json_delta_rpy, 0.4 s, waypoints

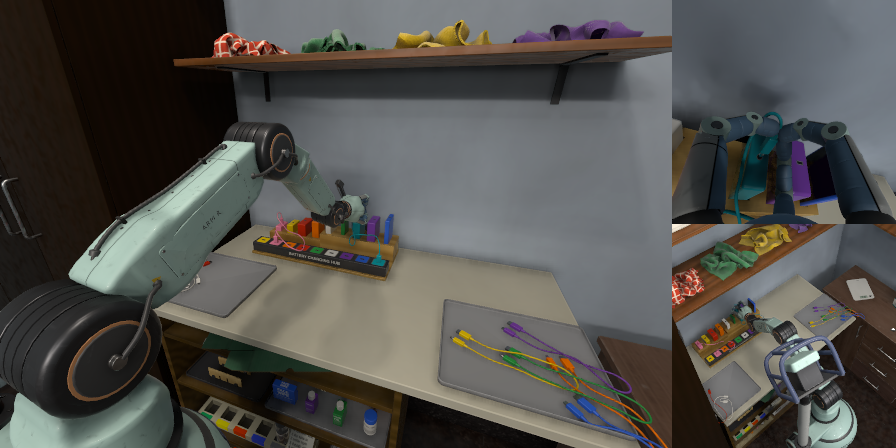R 842 -63 176, 96 -13 -23, -13 -99 2, 3, tips 0 -14 132, 0 1 132, -11 6 131. Base. Camera -144 -360 551, 85 35 -40, 38 -93 0

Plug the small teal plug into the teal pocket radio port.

{"arm": {"position": {"x": 2.4, "y": -2.1, "z": -5.6}, "grip": 0.00, "thumb": {"thumb_x": 0.0, "thumb_y": 6.9, "thumb_z": -4.1}, "index": {"index_x": -7.8, "index_y": -5.8, "index_z": -7.3}, "middle": {"middle_x": 7.7, "middle_y": -4.0, "middle_z": -4.9}}, "base": {"forward": 0.0, "left": -0.1, "turn_left": 0.0}}
